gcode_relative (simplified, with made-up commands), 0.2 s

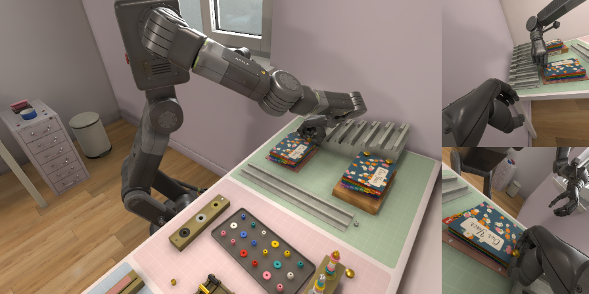R 485 -228 37, -3 5 -100, -50 86 6, 8, tips 18 29 106, 18 62 107, 7 44 73, -10 40 64, -21 39 58. L 432 55 113, -6 -37 -93, -80 58 -18, 31, tips 15 -24 124, 21 -70 125, 4 -69 125, -12 -70 122, -28 -72 109. Base. Camera -50 -902 644, 20 77 -60, 95 -30 -7

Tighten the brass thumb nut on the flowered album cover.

T1 G91 G1 X0.0 Y0.0 Z0.0 A0.0 B0.0 C0.0 S0.0
T1 M100 (thumb) 0.5 3.1 -1.2
T1 M100 (index) 0.3 -1.8 -1.2
T1 M100 (middle) 0.0 0.0 -1.3
T1 M100 (ring) 0.0 0.0 -1.2
T1 M100 (little) 0.1 1.0 -1.2
T2 G91 G1 X0.3 Y-0.1 Z-0.2
